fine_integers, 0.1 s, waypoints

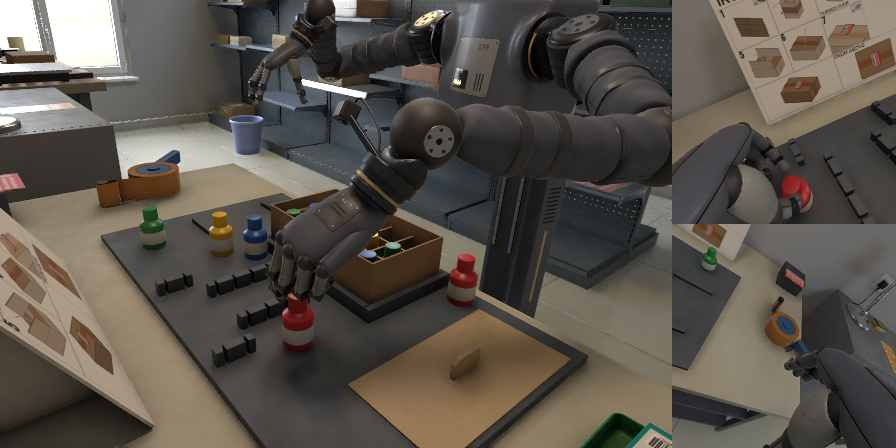R 472 -246 191, 0 0 -100, 100 0 0, 96, tips 15 -12 123, 21 106 124, 4 106 125, -13 107 122, -28 104 102. L 663 401 94, 8 -31 -95, -97 -25 0, 16, tips 15 -25 124, 15 -68 126, 6 -44 74, -10 -40 66, -21 -39 59. Base. Camera 824 847 386, -38 -83 -41, -91 41 3
47243,-24630,19080,-22211,-22209,6,9600,1495,-1202,12307,2111,10563,12425,395,10632,12533,-1254,10667,12163,-2813,10435,10223,66304,40091,9425,23030,-17849,3830,1590,1499,-2518,12416,1550,-6847,12565,625,-4370,7414,-974,-4023,6592,-2105,-3948,5947,0,0,0

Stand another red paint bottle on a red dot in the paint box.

47170,-24642,19039,-22211,-22210,5,9600,1492,-1200,12307,2112,10562,12425,393,10631,12533,-1256,10666,12164,-2814,10434,10224,66241,40074,8809,23035,-17846,3834,1553,1492,-2648,12408,1548,-6688,12504,589,-4426,7289,-976,-4024,6589,-2166,-3950,5891,-7,1,1
